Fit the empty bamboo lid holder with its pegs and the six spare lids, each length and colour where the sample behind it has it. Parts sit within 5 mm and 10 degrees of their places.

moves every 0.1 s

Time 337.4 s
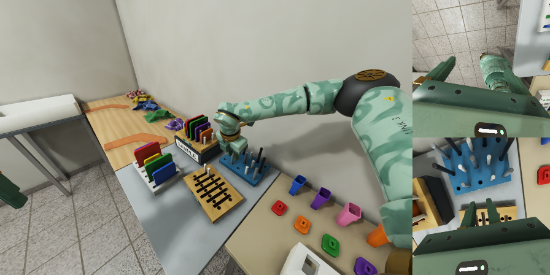C535 R527599356522596520566501425024e579523319 L394564282500600500592500538110e367519214 E478535

R544499503500498499500
R533500502500498499500e528508489
R522500501e520510492
R511500500
R504500500
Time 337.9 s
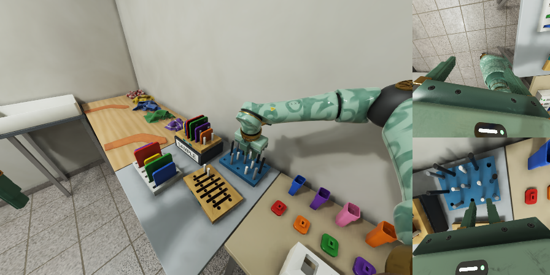C535 R543599357522596520568500427024e592526314 L394564282500600500592500538110e367520215 E478535

hold
hold
R499507500
R499516500
R499526500
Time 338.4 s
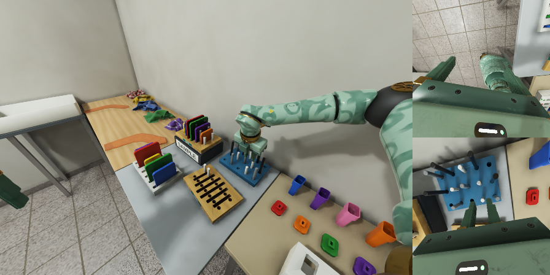C535 R542602357522595520568500427024e591527315 L394564282500600500592500538110e367520214 E478535

R500531499
R500530499
R500526499
R500521499
R500516500
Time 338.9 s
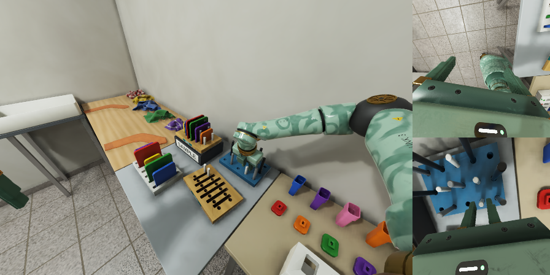C535 R542617357522595520568500427024e589534317 L394564282500600500592500538110e367520214 E478535

R500508500
R500502499
hold
R501499499500500501476
hold
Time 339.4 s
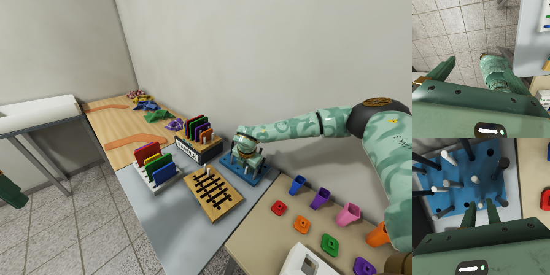C535 R542619357522596520568500427023e589536317 L394564282500600500592500538110e367520214 E478535

R500500500
hold
hold
hold
hold
R500491500
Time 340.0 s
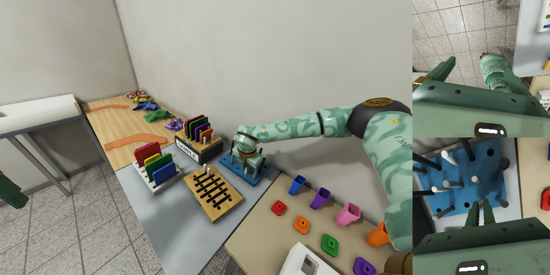C535 R542619357521596520568500427011e589536317 L394564282500600500592500538110e367520214 E478535

R500482500
R500472499500501500500
R498467496500502500500
R491466486499503500500
R482470474499504499500
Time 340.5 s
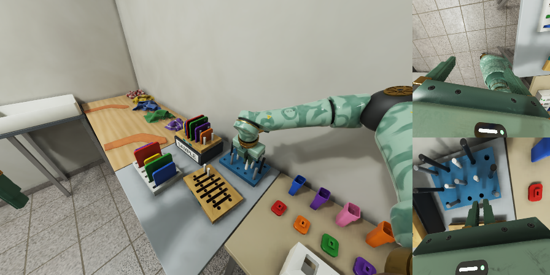C535 R541605355521596519566501425011e591529315 L394564282500600500592500538110e367520214 E478535

R474482462500505499500
R470493455500505500500
R468499451499504500500
R468503452499504500500
R473513460499504501500
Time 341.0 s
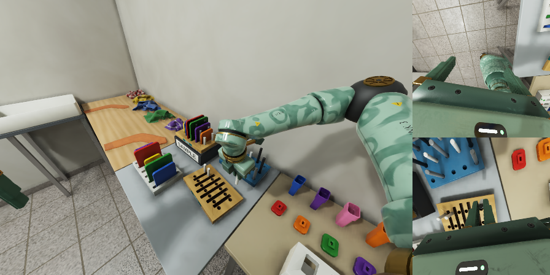C535 R524601330524595518559500420011e581526320 L394564282500600500592500538110e367520214 E478535

R479523469499504501500
R489525482
R496521492
R500512498
hold
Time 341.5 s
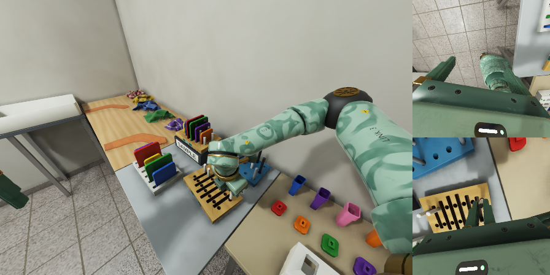C535 R520611324524596516557500418011e573532323 L394564282500600500592500538110e367520214 E478535

R500500500500501500500
hold
hold
R500504500
R499509500
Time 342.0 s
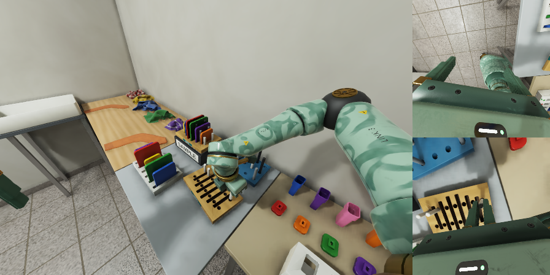C535 R520612324524596516556500417011e573532323 L394564282500600500592500538110e367520214 E478535

R499512500
R500512500
R501511499
R501513499
R501514500
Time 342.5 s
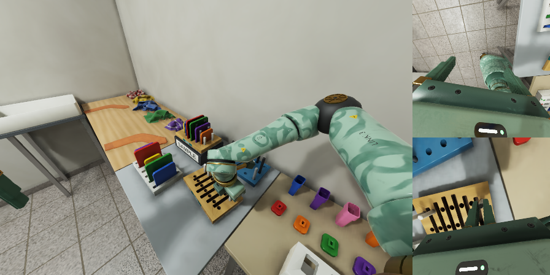C535 R520617324524596517556500417011e572536324 L394564282500600500592500538110e367520215 E478535

R501514500
hold
hold
hold
R501503500
R501500500499500500510
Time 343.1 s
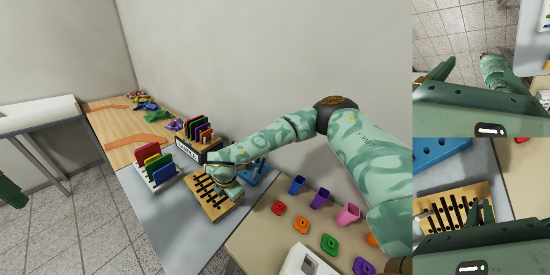C535 R520619324525596517556500417011e571537325 L394564282500600500592500538110e367520215 E478535

R501499500500500500507
hold
hold
hold
hold
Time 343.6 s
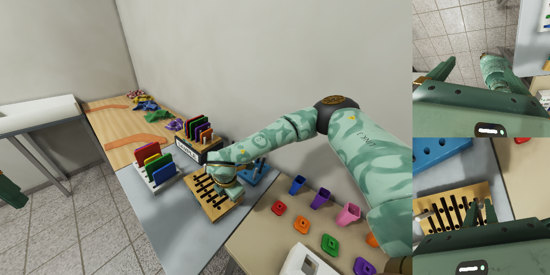C535 R520619324525595517556500417018e571537324 L394564282500600500592500538110e367520214 E478535

R500492499
R500483500
R501475502500499500500
R503471507500497500500
R507469521500496500500
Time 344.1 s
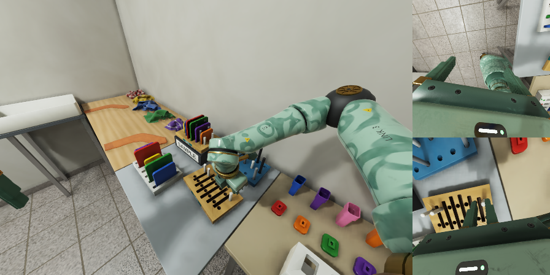C535 R521608326524596517559500419018e574531323 L394564282500600500592500538110e367520214 E478535

R511471535500496500500
R514478545500496500500
R516486550500497500506
R517492552500497500500
R518495553501497499500
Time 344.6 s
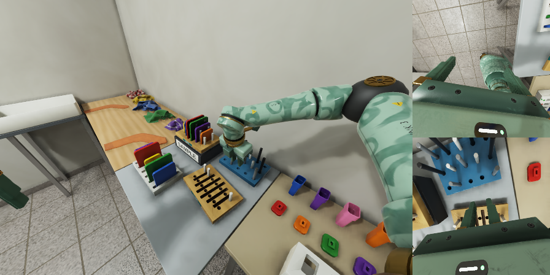C535 R527599349522596518563500422024e581525319 L394564282500600500592500538110e367520214 E478535

R518498553501497499500
R517500552501497500500
R516500550501497500500
R515500546501497500500
R511500535
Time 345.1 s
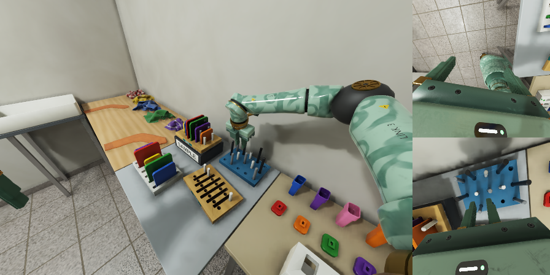C535 R536599375521596519567499426024e578528321 L394564282500600500592500538110e367520214 E478535

R507500524502498499500
R503500511
R501500503501500500500
hold
hold
hold
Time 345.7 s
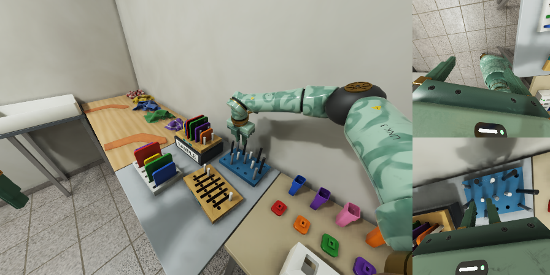C535 R538599381521596520568500427024e576529322 L394564282500600500592500538110e367520214 E478535

R499507500
R499516500
R499526500
R500532499
R500531499
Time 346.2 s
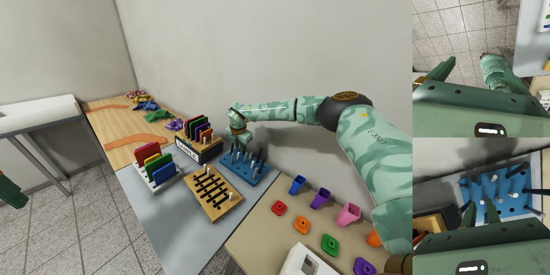C535 R538609382522596520568500427024e575534323 L394564282500600500592500538110e367520214 E478535

R500526499
R500520499
R500515499
R500508499
hold
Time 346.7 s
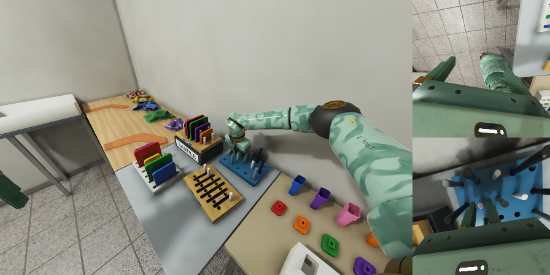C535 R537619381522596520568500427024e574539324 L394564282500600500592500538110e367520214 E478535

hold
R501499500500500500476
hold
hold
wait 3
R500491499
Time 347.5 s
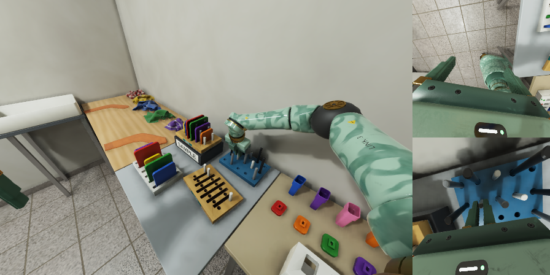C535 R538619382522596520568500427011e574539324 L394564282500600500592500538110e367520214 E478535

R500482499
R500474500
R499468500500501500500
R493461499500502500500
R485459498500503500500
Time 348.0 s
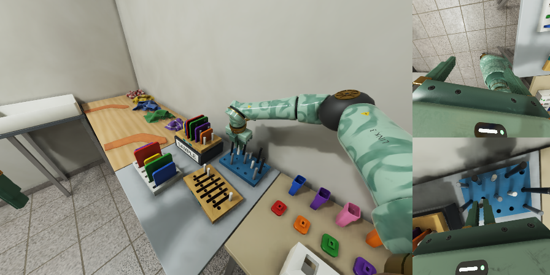C536 R536605381522596520567501426011e575532323 L394564282500600500592500538110e367520214 E478535

R470471496
R457487493500503499500
R449497488500503499500
R446499484500503500500
R448499479500503501500
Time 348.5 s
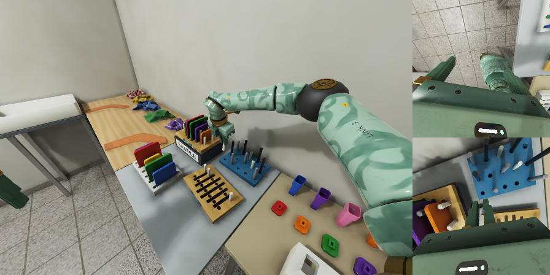C536 R515597377524595519563500422011e558528325 L394564282500600500592500538110e367520214 E478535

R451500473500503501500
R454500468500502501500
R457500465500502500500
R462502463500503500500
R468507463500503500500
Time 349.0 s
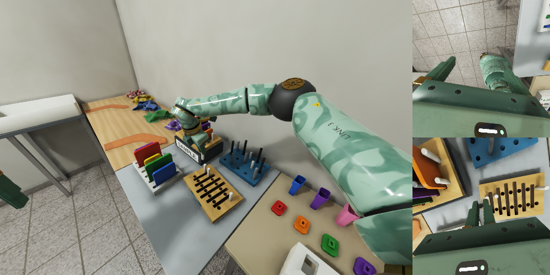C535 R491598360524595518559500419011e542527325 L394564282500600500592500538110e367520214 E478535

R478521473500502501500
R488532484500502501500
R496531493
R499522498500501500500
R500511500
